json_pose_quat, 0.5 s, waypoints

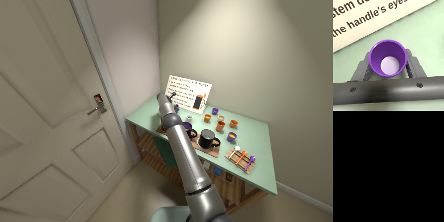R 829 35 53, 37 -57 -73, -84 -54 0, 51. Camera 18 147 667, 78 -2 -63, -3 -100 0
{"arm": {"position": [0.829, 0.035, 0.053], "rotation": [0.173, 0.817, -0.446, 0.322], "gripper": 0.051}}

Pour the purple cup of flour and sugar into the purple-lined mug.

{"arm": {"gripper": 0.074}}
